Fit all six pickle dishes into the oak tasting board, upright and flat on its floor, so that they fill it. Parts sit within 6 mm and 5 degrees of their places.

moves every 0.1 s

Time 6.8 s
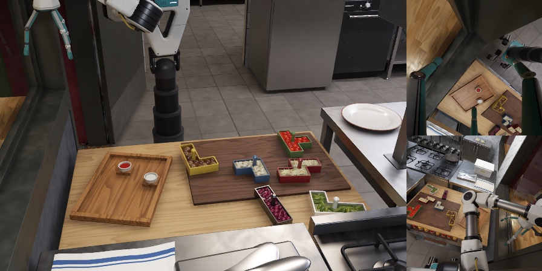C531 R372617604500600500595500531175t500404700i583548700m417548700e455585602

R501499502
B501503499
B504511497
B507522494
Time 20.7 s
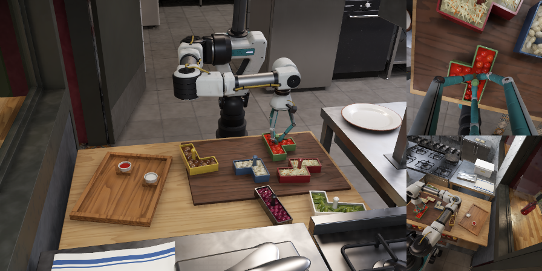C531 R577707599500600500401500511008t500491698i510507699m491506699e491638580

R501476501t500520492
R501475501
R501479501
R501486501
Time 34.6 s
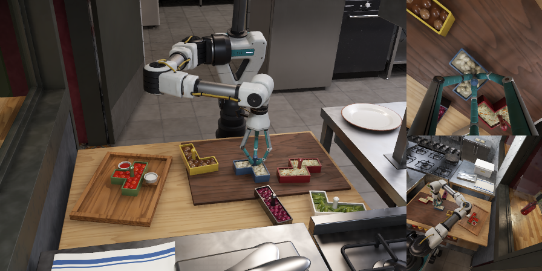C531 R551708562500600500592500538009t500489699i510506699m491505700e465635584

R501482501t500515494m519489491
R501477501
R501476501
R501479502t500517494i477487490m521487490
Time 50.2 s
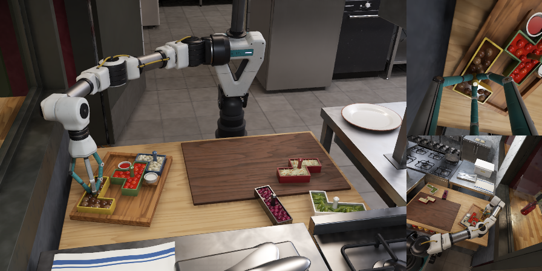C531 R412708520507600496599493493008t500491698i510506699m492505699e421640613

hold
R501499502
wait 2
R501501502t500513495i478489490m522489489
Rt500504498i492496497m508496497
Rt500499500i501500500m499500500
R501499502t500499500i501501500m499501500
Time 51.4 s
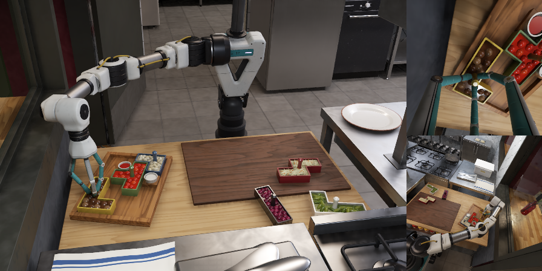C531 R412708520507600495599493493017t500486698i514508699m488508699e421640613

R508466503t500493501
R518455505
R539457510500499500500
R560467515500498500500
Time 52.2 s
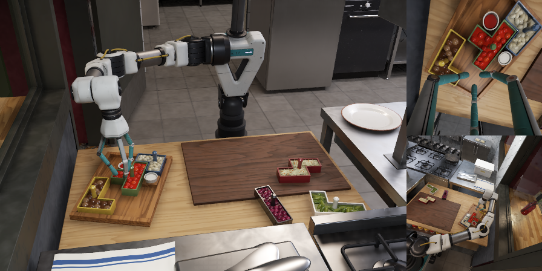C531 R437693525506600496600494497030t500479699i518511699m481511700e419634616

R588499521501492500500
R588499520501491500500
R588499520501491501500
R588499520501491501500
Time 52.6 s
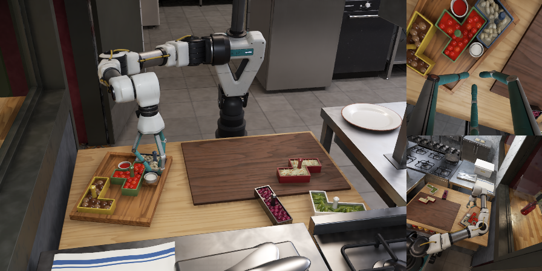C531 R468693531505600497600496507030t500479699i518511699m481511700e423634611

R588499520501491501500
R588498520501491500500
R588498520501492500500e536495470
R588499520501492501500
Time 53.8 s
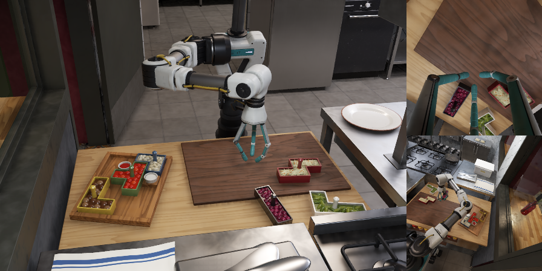C531 R549694548501600500594500534030t500479699i518511699m481511700e468630584

R587499520500492500500
R587500520500493500500
R583502519500494500500
R576504518
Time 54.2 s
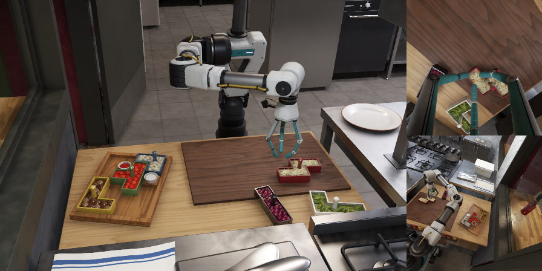C531 R575694554500600500591500541030t500479699i518511699m481511700e491628581

R558507514
R540508510499499500500
R522507506
hold
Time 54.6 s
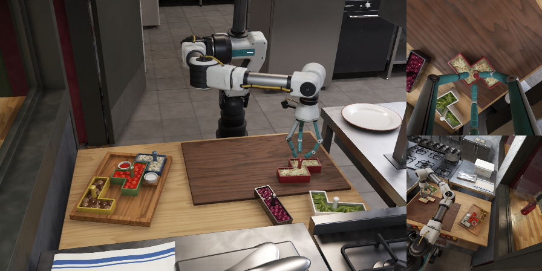C531 R590696557499600500590500543030t500479699i518511699m481511700e506629581

R504502502
hold
hold
hold
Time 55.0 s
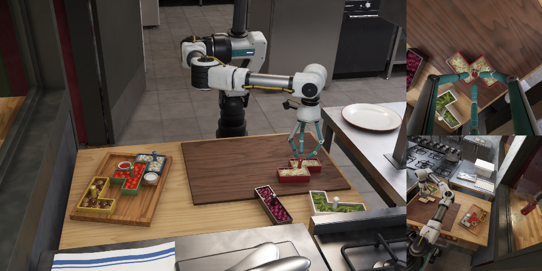C531 R592697557500600500590500543030t500479699i518511699m481511700e506630581

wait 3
R500500501
hold
hold
R500504503
R499509504
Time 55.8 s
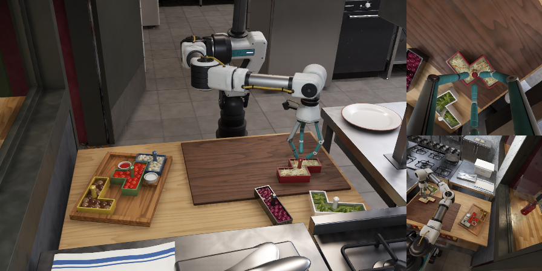C531 R591697557500600500590500543030t500479699i518511699m481511700e506630581

R499519504
R500525502
R500526501
R501521501
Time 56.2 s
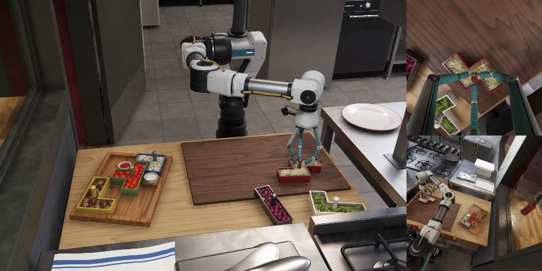C531 R591704558500600500590500543030t500479699i518511699m481511700e505633581

R500513502
hold
hold
R501500501
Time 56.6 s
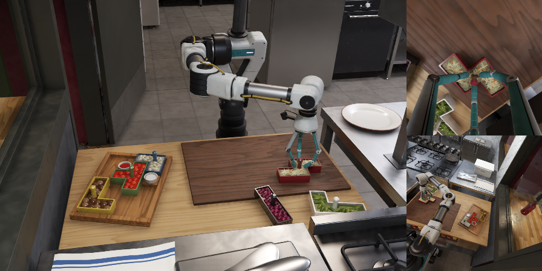C531 R591708558500600500590500543030t500479699i518511699m481511700e505635581

hold
hold
Rt500504500i496498500m504497500
hold
Rt500504500i496498500m504497500
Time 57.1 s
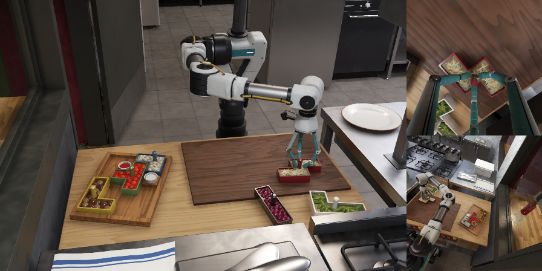C531 R591708558500600500590500543022t500483699i515509699m485508700e505635581

Rt500504500i496498500m505498500
Rt500504500i496498500m505498500
Rt500504500i496497500m505498500
Rt500504500i496497500m504497500
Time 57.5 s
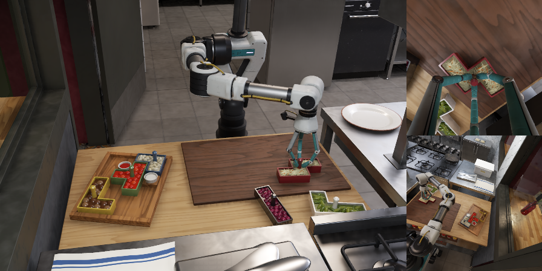C531 R591708558500600500590500543012t500488699i511506700m490506700e505635581

Rt500504500i496497500m500499500
Rt500503499i495497498m506496498
Rt500511495i485491493m517490492
R501497501t500515494i480489491m522488490
R500493501i481489491m520489491
R500486501t500513495
R501478501t500515494i479488490m522487490
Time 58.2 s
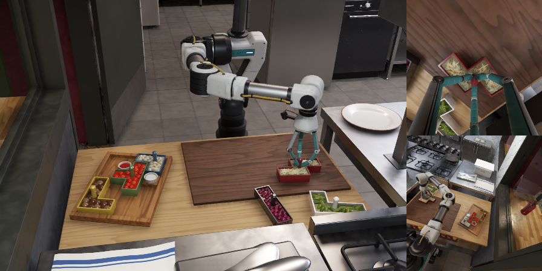C531 R591707558500600500590500543008t500489698i509505699m491505699e505635581

R501475502t500518493i476486488m525486488
R501476502t500519492i473485486m528485486
R501482502
hold
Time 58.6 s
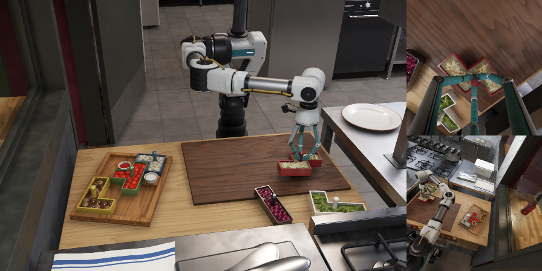C531 R591700558500600500590500543008t500490698i509506699m491505699e505631581

Ri473484486
hold
hold
R500490501
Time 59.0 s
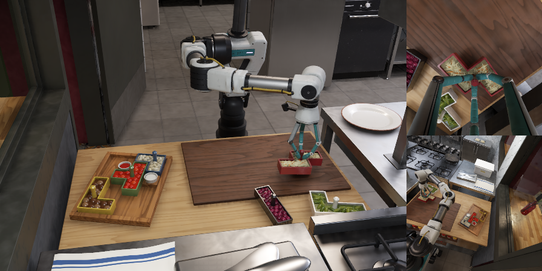C531 R591699558500600500590500543008t500490698i509506699m491505699e505631581

R498481501
R489468498
R476461495500498500500
R455465490501495500500
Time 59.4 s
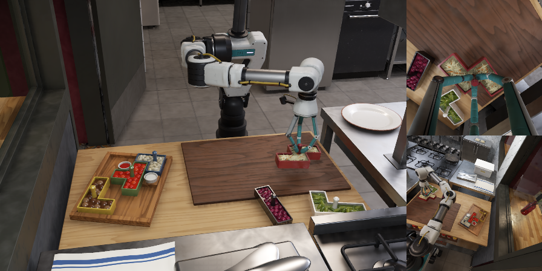C531 R587690557500600500590500544008t500490698i509506699m491505699e503627581

R436475486501490499500
R423487483501485499500
R416494482500480499500
R415497482500477500500
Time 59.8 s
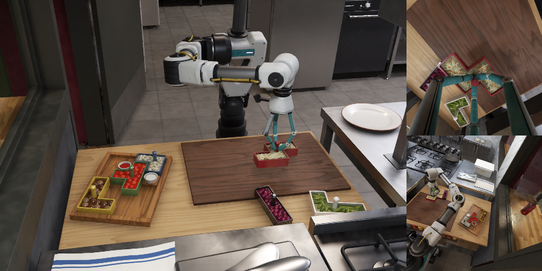C531 R564686551501600500582499558008t500490698i509506699m491505699e483626582

R415497482500475500500
R416498481501474500500
R416498481501474500500
R416499481501474500500
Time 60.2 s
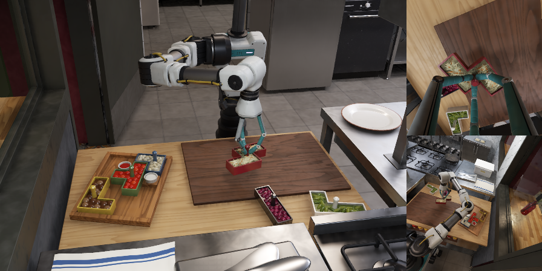C531 R541686546502600501566498575008t500490698i509506699m491505699e462628586

R415498482501475500500e444506524
R415498482501475500500e449505525
R415498481501474500500e453504526
R415498481501474500500
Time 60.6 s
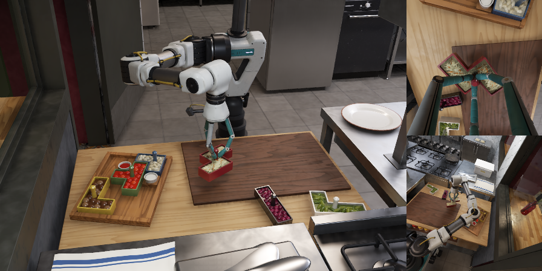C531 R514686540502600503543497590008t500490698i509506699m491506699e445630594

R415498481501474500500t500517494m529486486
R416498481500474500500
R416498481500474500500
R416498482500474500500
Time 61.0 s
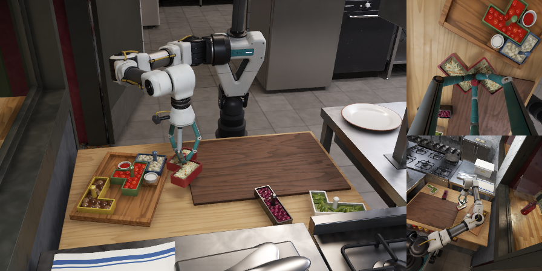C531 R484686533502600504513496599008t500490698i509505699m492506699e434631601

R415498481501474500500
R415498481501475500500t500518493i472485485m527484486
R416498482501476500500
R416501482500479501500
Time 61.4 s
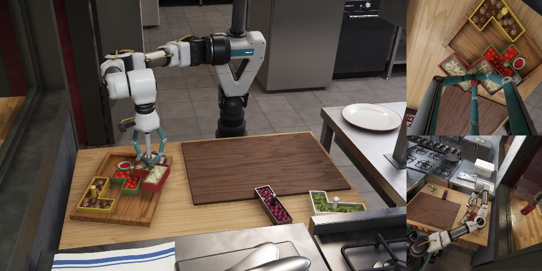C531 R458687527501600506487494599008t500490698i509505699m492506699e429632605

R418506483500483501500
R428518485500488501500
R441528488
R462532493
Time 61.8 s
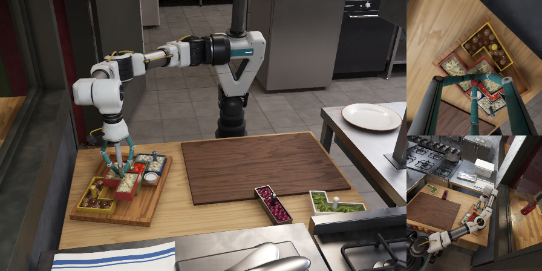C531 R435693522501600507474493596008t500490698i509505699m492506699e428633606

R480528497
R493518500
R499508501
hold
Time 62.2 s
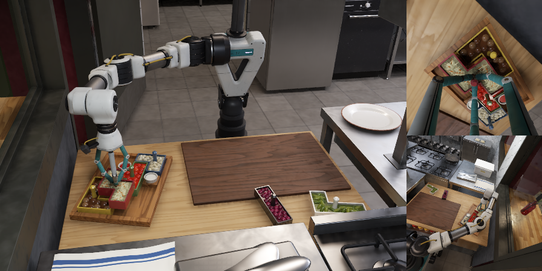C531 R432699521500600507474494596008t500490698i509505699m492506699e428636606

hold
R501498502499500500500
hold
hold
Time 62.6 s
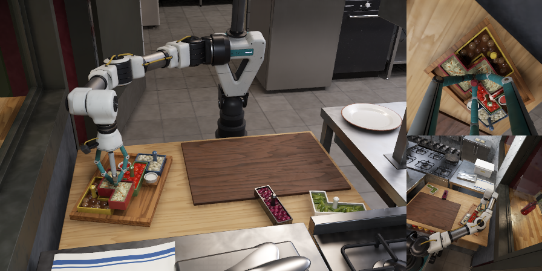C531 R431699521500600506474494596008t500490698i509505699m492506699e427636606

hold
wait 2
R502497502m527483486
hold
hold
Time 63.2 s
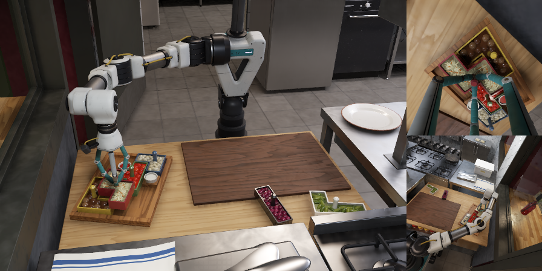C531 R432699521500600506474494596008t500490698i509505699m491506699e427636607

hold
R502497502
R503498502499499499500
R503500502
R503502502
R502505501e502501499
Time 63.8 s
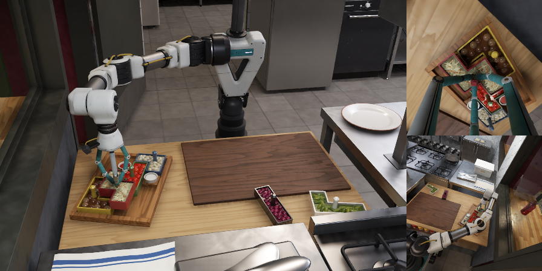C531 R432700521501600505473495596008t500490698i509505699m491506699e426637607

R502508501
R501512501
R501515502
R501517502
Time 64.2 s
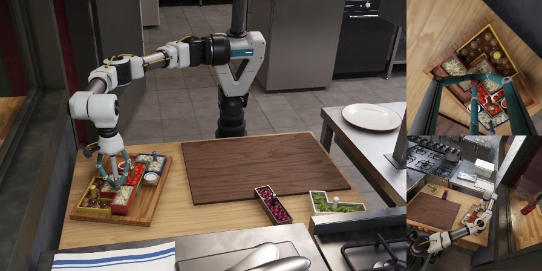C531 R432704521501600505473495596008t500490698i509505699m491506699e426637607

R501515502
R502511502
R501507502
hold
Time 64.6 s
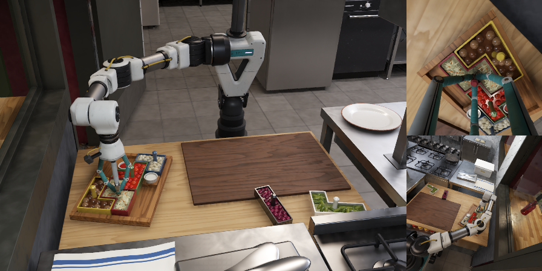C531 R433709521501600505473495596008t500490698i509505699m491506699e426639607

Rt500517494m527482486
hold
R501499501
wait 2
R501500501t500509497i486492494m514491494
R501501501t500499500i499500500m500500501
Ri501500500m499500500
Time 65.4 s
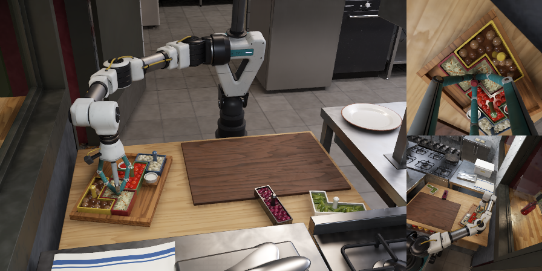C531 R433709521501600505473496596009t500489698i509506699m491506700e426640607

R501499501t500498500i501500500m499500500
R501498501t500498500i501501500m499500499
R501495502t500497500i502501500m498501500
R501489502t500492501i507504500m492505500
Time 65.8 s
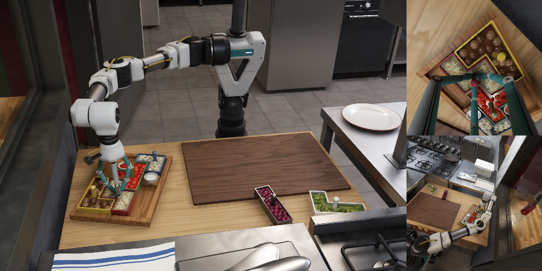C531 R432709521501600505473495596015t500486699i511507699m488507700e426640607

R502480502i507504500m492504500
R508465501m495502499
R519454500m499500500
R541457498i501500500
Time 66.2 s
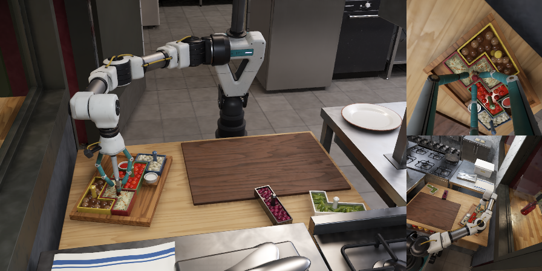C531 R434701521501600505473496596030t500479699i518511699m481511699e426637607

R562468496
R578482495
R586491494t500499500
R589496494
